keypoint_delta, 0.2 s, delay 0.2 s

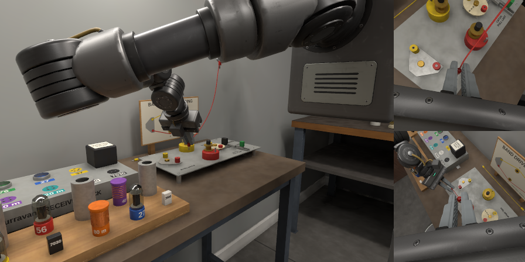R 84 -66 857, -67 71 -23, -33 0 94, 8. L -26 190 753, 22 76 61, 94 0 -34, 9. Base. Camera 309, 0 21 98, 100 0 0

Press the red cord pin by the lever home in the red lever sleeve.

R543577545501501502505501486 L482504483493500503509500497 B500500500
